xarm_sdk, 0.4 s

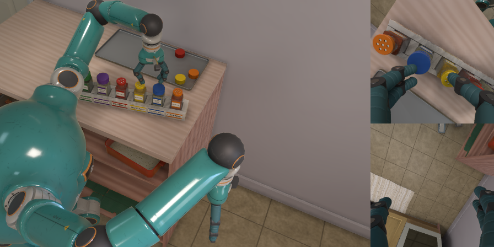R 513 -253 1149, 0 0 -100, 0 100 0, 126, tips 0 -75 146, 12 74 147, -12 74 147. L 373 325 1034, 1 0 -100, -98 -22 -1, 48, tips 0 33 145, 12 -32 147, -12 -32 147. Base. Camera 362 -663 1947, 10 64 -76, 99 -6 8
right.set_servo_cartesian([512.8, -253.0, 1148.6, 179.9, -0.3, 180.0])
right.set_gripper_position(850)
right.move_thumb(0.0, -74.9, 145.6)
right.move_index(11.5, 73.6, 146.7)
right.move_middle(-11.5, 73.6, 146.7)
left.set_servo_cartesian([372.9, 325.1, 1033.9, -179.5, 0.0, -77.3])
left.set_gripper_position(322)
left.move_thumb(0.0, 33.1, 145.2)
left.move_index(11.5, -31.7, 146.8)
left.move_middle(-11.5, -31.8, 146.8)
base.move(0.0, 0.0, 0.0)

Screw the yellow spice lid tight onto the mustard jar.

right.set_servo_cartesian([509.5, -252.0, 1150.1, 180.0, 0.0, 180.0])
left.set_servo_cartesian([380.8, 339.9, 1040.6, -179.4, -0.1, -67.3])
left.set_gripper_position(348)
left.move_thumb(0.0, 35.1, 145.2)
left.move_index(11.5, -33.7, 146.8)
left.move_middle(-11.5, -33.8, 146.8)
